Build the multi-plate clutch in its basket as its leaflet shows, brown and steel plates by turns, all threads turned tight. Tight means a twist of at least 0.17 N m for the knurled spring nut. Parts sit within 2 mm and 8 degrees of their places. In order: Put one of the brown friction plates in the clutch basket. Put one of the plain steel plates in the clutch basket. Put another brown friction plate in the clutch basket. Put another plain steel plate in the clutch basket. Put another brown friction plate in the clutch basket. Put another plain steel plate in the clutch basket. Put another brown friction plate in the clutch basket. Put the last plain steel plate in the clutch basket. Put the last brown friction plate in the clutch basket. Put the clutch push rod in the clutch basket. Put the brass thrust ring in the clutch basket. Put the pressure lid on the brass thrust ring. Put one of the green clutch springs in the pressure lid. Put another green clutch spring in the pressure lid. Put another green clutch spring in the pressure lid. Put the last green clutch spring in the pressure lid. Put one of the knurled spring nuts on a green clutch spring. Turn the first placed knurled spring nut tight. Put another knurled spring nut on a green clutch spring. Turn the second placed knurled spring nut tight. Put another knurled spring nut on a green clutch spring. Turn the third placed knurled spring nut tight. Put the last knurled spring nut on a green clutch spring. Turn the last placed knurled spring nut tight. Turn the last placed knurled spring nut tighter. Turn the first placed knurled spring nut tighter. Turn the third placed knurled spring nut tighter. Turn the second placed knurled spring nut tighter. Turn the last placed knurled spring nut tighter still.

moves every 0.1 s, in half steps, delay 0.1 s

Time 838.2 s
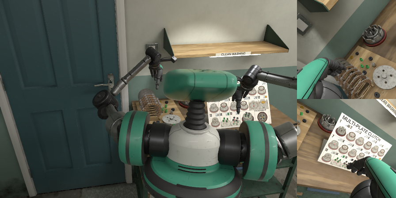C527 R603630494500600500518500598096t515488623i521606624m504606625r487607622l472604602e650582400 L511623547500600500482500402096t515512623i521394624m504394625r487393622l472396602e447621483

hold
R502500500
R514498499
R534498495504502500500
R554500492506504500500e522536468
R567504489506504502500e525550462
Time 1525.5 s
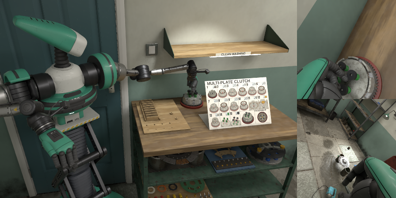C527 R433630388511599492579486440004t515532625i516561626m507543574r490540566l479539559e323594406 L578671620492598481464479409025t515481624i514426625m506456574r490460566l478461560e488625592

L522500506
L525498501i501499501
L525500494
L522498490i502503500
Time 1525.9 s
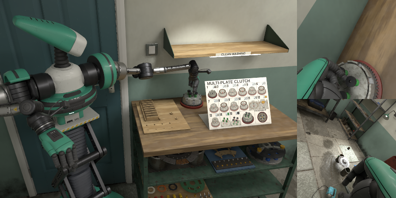C527 R432629388511599492579486440004t515532625i516561626m507543574r490540566l479539559e323594406 L582672622492598481464479409027t515481624i514422626m506456574r490460566l478461560e493621589

L518498485
L513496482i502506499
L504498477i501506499
L499496478i500505499e493500512
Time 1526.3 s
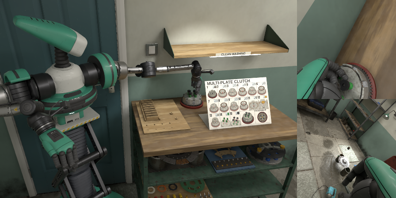C527 R433630388511599492579486440004t515532625i516561626m507543574r490540566l479539559e323594406 L585671620492598481463479409027t515481624i516422626m506456574r490460566l478461560e497618585

L501490482
L503482490i499502500
L499480502i499499500
L488488509i499498500
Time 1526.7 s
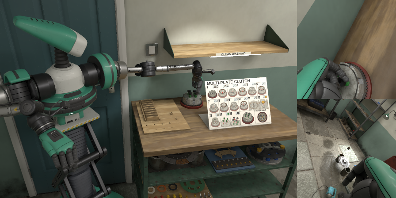C527 R432630388511599492579486440004t515532625i516561626m507543574r490540566l479539559e323594406 L586669616492598481463479409025t515481624i516427625m506456574r490460566l478461560e496617587

L474494512
L465498516i500498500
L464502518
L469510512
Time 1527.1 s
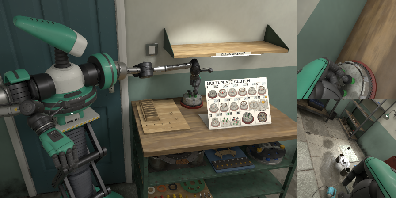C527 R433630388511599492579486440004t515532625i516561626m507543574r490540566l479539559e323594406 L582668618492598481463479409026t515481624i515425625m506456574r490460566l478461560e491621591

L481516505
L500518500
L512512503
L517504510
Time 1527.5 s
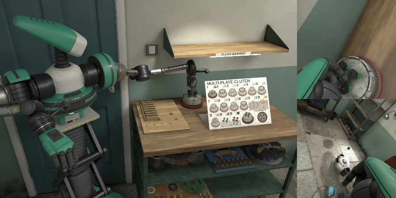C527 R432630388511599492579486440004t515532625i516561626m507543574r490540566l479539559e323594406 L577671620492598481463479409026t515481624i515424625m506456574r490460566l478461560e487626593

L519504511
L524502507i500499501
L526500499
L525500494
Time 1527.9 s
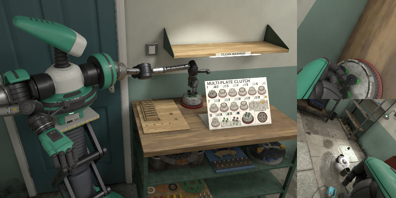C527 R432630388511599492579486440004t515532625i516561626m507543574r490540566l479539559e323594406 L581672622492598481464479409027t515481624i514423625m506456574r490460566l478461560e492621590

L521498489i502503500
L516496484i502505500
L512498479e510486492
L504498477i501507499
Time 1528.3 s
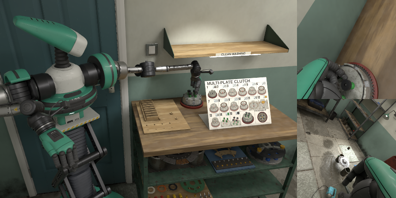C527 R433630388511599492579486440004t515532625i516561626m507543574r490540566l479539559e323594406 L584672621492598481464479409028t515481624i515420626m506456574r490460566l478461560e496617586

L501494479i501508499
L503488483
L502482489i500506499
L497480501i499500500
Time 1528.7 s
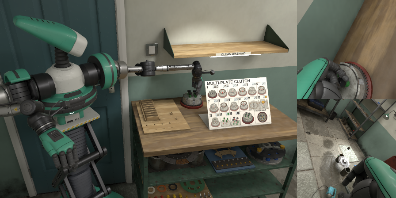C527 R433630388511599492579486440004t515532625i516561626m507543574r490540566l479539559e323594406 L586671616492598481463479409025t515481624i516427625m506456574r490460566l478461560e496616587

L488486509i499497500
L476494513
L465498516
L462502517
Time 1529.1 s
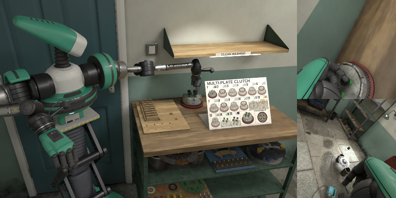C527 R433630388511599492579486440004t515532625i516561626m507543574r490540566l479539559e323594406 L584668617492598481463479409025t515481624i515426625m506456574r490460566l478461560e493618590

L469508512
L481516505
L500518500
L512514503
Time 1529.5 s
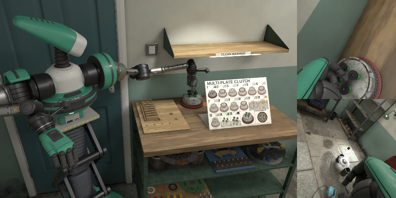C527 R432630388511599492579486440004t515532625i516561626m507543574r490540566l479539559e323594406 L577670620492598481463479409025t515481624i515425625m506456574r490460566l478461560e487625594

L517506510
L519504511i500497501
L525504506
L526502499i501497501
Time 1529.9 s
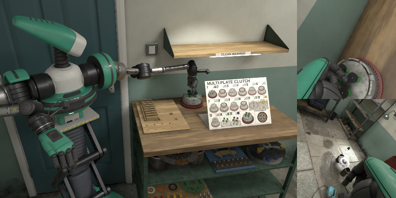C527 R432630388511599492579486440004t515532625i516561626m507543574r490540566l479539559e323594406 L579671621492598481464479409024t515481624i514428625m506457574r490460566l478461560e490622592

L525500494
L522498490i502502500e523470481
L518496485i502504500
L512496484i502505500
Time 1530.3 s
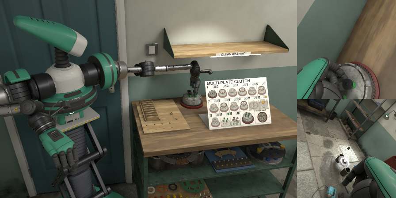C527 R433630388511599492579486440004t515532625i516561626m507543574r490540566l479539559e323594406 L584672621492598481464479409028t515481624i514420626m506456574r490460566l478461560e495617588

L503498479i501506499
L501496479
L503490483i499505499
L503482490e502486501
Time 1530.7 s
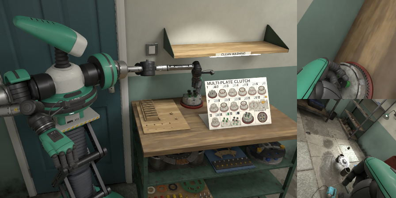C527 R433630388511599492579486440004t515532625i516561626m507543574r490540566l479539559e323594406 L586671617492598481463479409026t515481624i517425625m506456574r490460566l478461560e496616587

L496482502i499499500e497486510
L487488506
L476494509
L466496514
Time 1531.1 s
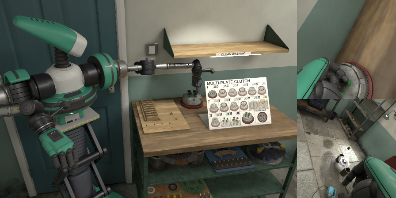C527 R433630388511599492579486440004t515532625i516561626m507543574r490540566l479539559e323594406 L585668616492598481463479409025t515481624i515426625m506456574r490460566l478461560e495614589

L461496519
L465496516
L480498509
L493500503
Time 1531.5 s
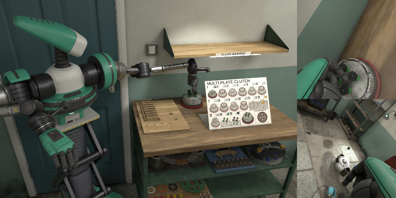C527 R433630388511599492579486440004t515532625i516561626m507543574r490540566l479539559e323594406 L578668619492598481463479409025t515481624i515425625m506456574r490460566l478461560e487623595

hold
hold
L499508497
L500516496500498500500
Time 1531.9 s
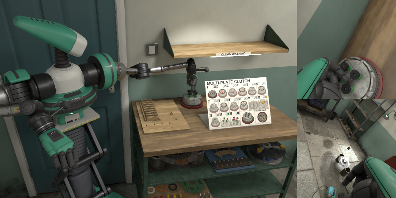C527 R433630388511599492579486440004t515532625i516561626m507543574r490540566l479539559e323594406 L577668620492598481463479409025t515481624i515425625m506456574r490460566l478461560e486623595

L507520497
L513516501
L515508509
L518502513i500499501
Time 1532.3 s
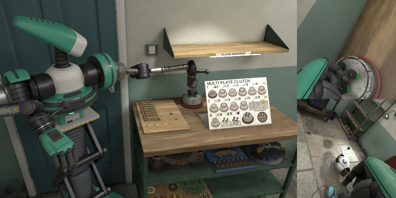C527 R433630388511599492579486440004t515532625i516561626m507543574r490540566l479539559e323594406 L578671620492598481464479409025t515481624i515426625m506456574r490460566l478461560e488623594

L523502509500502500500i501497501
L527500502i501497501
L526500495
L522498490i502502500
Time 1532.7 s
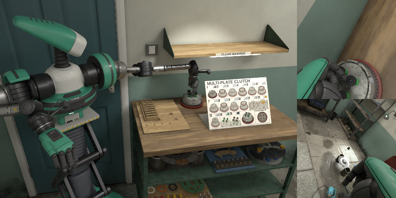C527 R432629388511599492579486440004t515532625i516561626m507543574r490540566l479539559e323594406 L581672622492598481464479409027t515481624i514422626m506456574r490460566l478461560e492618591

L518496485i502505500
L515496483
L507498481i501507499
L501498479i500506499e495496509
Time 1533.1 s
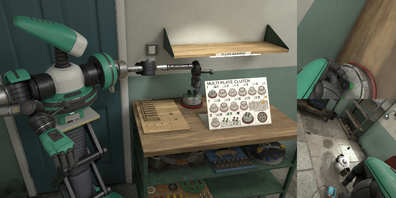C527 R433630388511599492579486440004t515532625i516561626m507543574r490540566l479539559e323594406 L585672619492598481464479409028t515481624i516421626m506456574r490460566l478461560e497615586

L501492479i500506499e496494507
L504484486e503488499
L500480496i499501500
L492486505i499498500
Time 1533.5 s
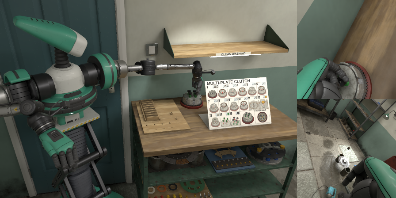C527 R433629388511599492579486440004t515532625i516561626m507543574r490540566l479539559e323594406 L586670616492598481464479409025t515481624i516428625m506456574r490460566l478461560e496613587

L479492511i499497500
L470496515
L466498517
L470502515
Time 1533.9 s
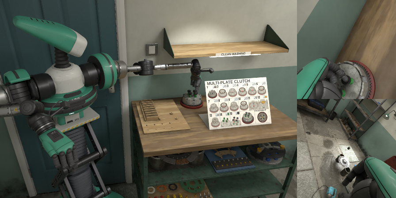C527 R433630388511599492579486440004t515532625i516561626m507543574r490540566l479539559e323594406 L583668617492598481464479409026t515481624i515425625m506456574r490460566l478461560e492617591

L474510508
L485516502
L502518501
L514514504
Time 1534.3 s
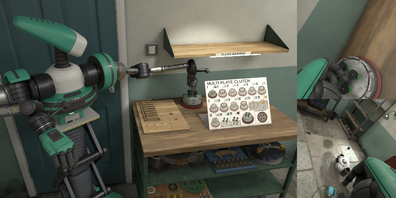C527 R433630388511599492579486440004t515532625i516561626m507543574r490540566l479539559e323594406 L577670619492598481464479409026t515481624i515425625m506456574r490460566l478461560e487623595

L517504510
L517504510
L522502506i501498501
L527500498
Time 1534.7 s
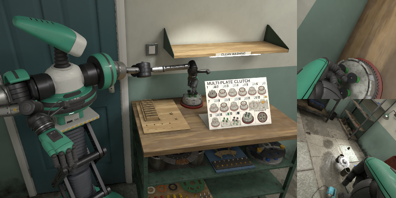C527 R432630388511599492579486440004t515532625i516561626m507543574r490540566l479539559e323594406 L579672621491598481464479409026t515481624i514425625m506457574r490460566l478461560e490620592

L526500492
L521498489i502504500
L516496484
L511496481i502507500
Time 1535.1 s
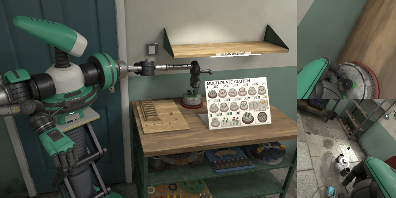C527 R433630388511599492579486440004t515532625i516561626m507543574r490540566l479539559e323594406 L584672621491598481464479409028t515481624i514420626m506456574r490460566l478461560e495615588

L504498477
L502496478i501508499
L503488483i500505499e501488503
L502482492i499503499
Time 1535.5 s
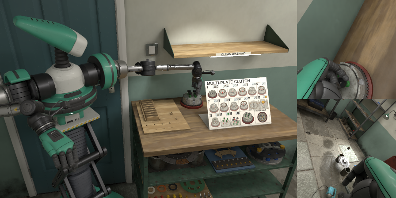C527 R433630388511599492579486440004t515532625i516561626m507543574r490540566l479539559e323594406 L586672617492598481464479409025t515481624i517426626m506456574r490460566l478461560e496615587

L496480502i499498500
L487488506i499497500
L476494513i499497500
L469498516
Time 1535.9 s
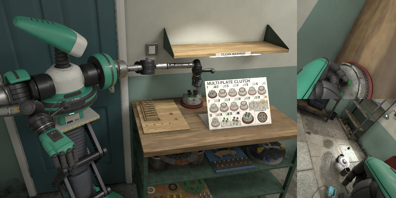C527 R433630388511599492579486440004t515532625i516561626m507543574r490540566l479539559e323595406 L585668616492598481464479409025t515481624i516427625m506456574r490460566l478461560e495614589

L466498517
L471506510
L478516505
L495518501
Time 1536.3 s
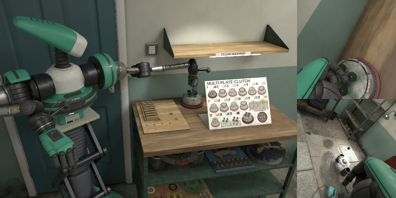C527 R433630388511599492579486440004t515532625i516561626m507543574r490540566l479539559e323595406 L579668619492598481464479409026t515481624i515425625m506456574r490460566l478461560e488622594

L508516502
L515508507
L517504510
L524506507i501496501
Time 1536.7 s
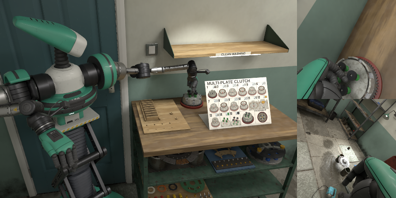C527 R432630388511599492579486440004t515532625i516561626m507543574r490540566l479539559e323595406 L578671620492598481464479409024t515481624i514428624m506457574r490460566l478461560e489622594

L528504503i501496501
L528502496i502498501
L524498491
L518496485i502504500
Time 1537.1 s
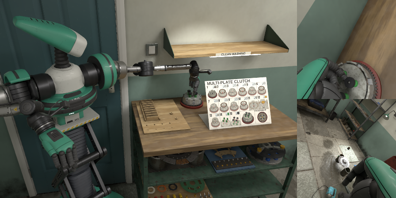C527 R433630388511599492579486440004t515532625i516561626m507543574r490540566l479539559e323595406 L583672622491598481464479409028t515481624i514420626m506456574r490460566l478461560e494617590

L515496483
L507498481i501506500
L501496479i500506500
L501492482e494492506
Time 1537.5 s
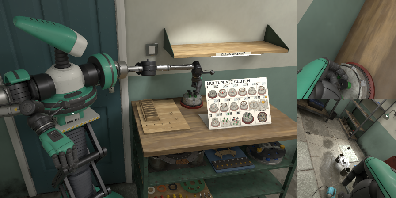C527 R433630388511599492579486440004t515532625i516561626m507543574r490540566l479539559e323595406 L586672618492598481464479409027t515481624i516422626m506456574r490460566l478461560e497615586

L504484489i499503499e503484499
L501480498i499501499
L491484504i499498500
L480492509
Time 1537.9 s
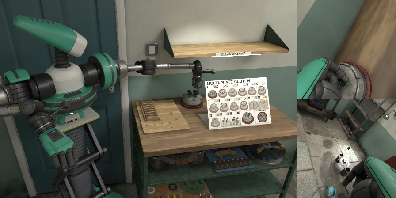C527 R433630388511599492579486440004t515532625i516561626m507543574r490540566l479539559e323594406 L586669616492598481464479409024t515481624i516428625m506456574r490460566l478461560e496613587

L472496516
L466498517
L468502514
L472512509
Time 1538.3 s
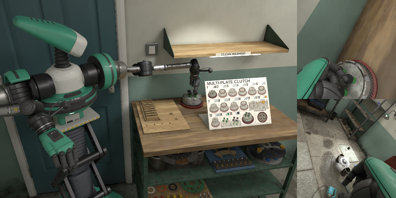C527 R433630388511599492579486440004t515532625i516561626m507543574r490540566l479539559e323594406 L582668618492598481464479409026t515481624i515425626m506456574r490460566l478461560e491619592

L486516503
L502518501
L514512504
L517506510
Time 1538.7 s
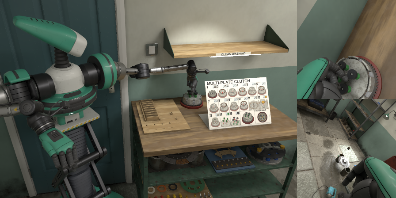C527 R432630388511599492579486440004t515532625i516561626m507543574r490540566l479539559e323594406 L578671620492598481464479409026t515481624i515425626m506456574r490460566l478461560e487623594

L520504510i501498500
L524502507i501497500
L527500498
L526500492
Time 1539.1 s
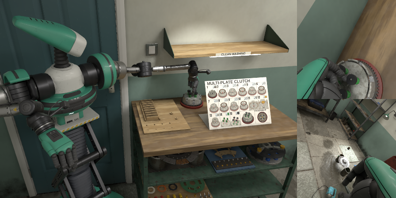C527 R432630388511599492579486440004t515532625i516561626m507543574r490540566l479539559e323594406 L580672622491598481464479409027t515481624i514423625m506456574r490460566l478461560e492619591

L521498489i502503500
L516496484i502505500
L511496481i502506500
L503498479i501507500
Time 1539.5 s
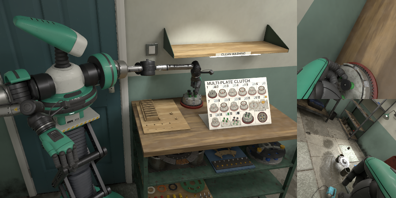C527 R433630388511599492579486440004t515532625i516561626m507543574r490540566l479539559e323594406 L585672621492598481464479409028t515481624i515420625m506456574r490460566l478461560e496615587

L501496479i500506500e493496508
L503488483e499490502
L502480492i499501500e503486502
L496480502i499498500e497488510
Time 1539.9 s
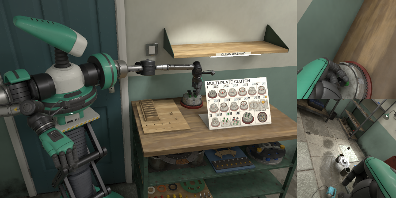C527 R433630388511599492579486440004t515532625i516561626m507543574r490540566l479539559e323594406 L586671616492598481464479409025t515481624i516427626m506456574r490460566l478461560e496614587

L487490506i499497500e483502520
L475494511
L466498514
L464496518
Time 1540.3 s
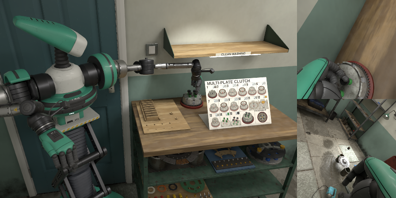C527 R433630388511599492579486440004t515532625i516561626m507543574r490540566l479539559e323594406 L583668617492598481464479409026t515481624i515425626m506456574r490460566l478461560e493615591

L467496515e469542516
L479498508
L492500502
hold
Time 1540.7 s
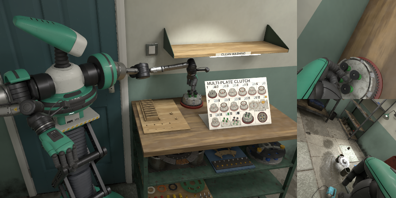C527 R432629388511599492579486440004t515532625i516561626m507543574r490540566l479539559e323594406 L577668620492598481464479409026t515481624i515425626m506456574r490460566l478461560e487623595

hold
L505496503504502498500
L510492506509504496500
L523492512517512491500
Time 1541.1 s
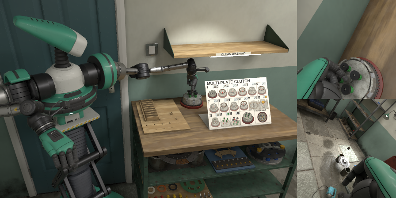C527 R433630388511599492579486440004t515532625i516561626m507543574r490540566l479539559e323594406 L578668620493598483463481409026t515481624i515425626m506456574r490460566l478461560e487623595

L534494518523518488500
L532496517523516488500
L523496512517512491500
L512498507
